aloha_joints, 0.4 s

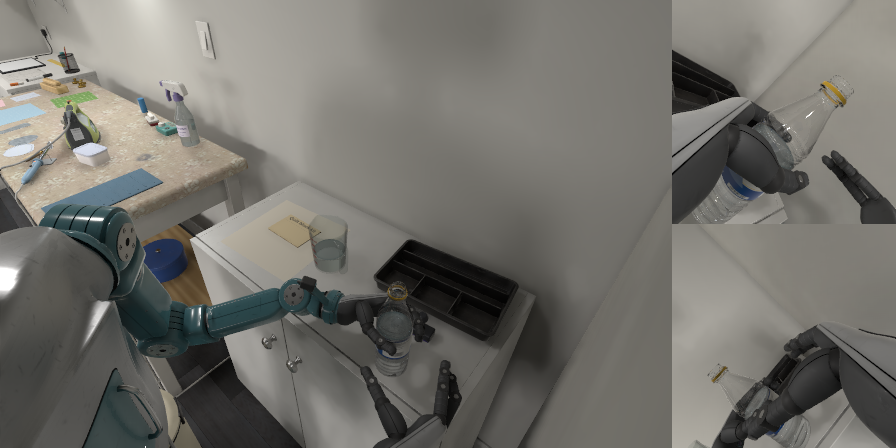R joints 35 6 -45 95 -142 18 -105, 522 138 142, 0 100 0, 100 0 0, 96, tips 15 -12 123, 21 106 124, 4 106 125. L joints 3 14 9 113 74 -30 34, 538 219 112, 50 -87 0, -87 -50 0, 44, tips 16 -13 124, 21 -73 126, 4 -72 125. Torso joints 240. Camera 426 -170 655, 0 80 -60, 100 -3 -3
[0.054, 0.236, 0.152, 1.967, 1.298, -0.530, 0.599, 0.46, 0.016, -0.013, 0.124, 0.021, -0.073, 0.126, 0.004, -0.072, 0.125, 0.605, 0.111, -0.791, 1.660, -2.482, 0.309, -1.833, 1.00, 0.015, -0.012, 0.123, 0.021, 0.106, 0.124, 0.004, 0.106, 0.125, 0.240]

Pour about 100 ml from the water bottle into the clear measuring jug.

[0.055, 0.237, 0.152, 1.966, 1.300, -0.530, 0.598, 0.43, 0.016, -0.013, 0.124, 0.021, -0.073, 0.125, 0.004, -0.064, 0.125, 0.605, 0.111, -0.791, 1.660, -2.482, 0.309, -1.833, 1.00, 0.015, -0.012, 0.123, 0.021, 0.106, 0.124, 0.004, 0.106, 0.125, 0.240]
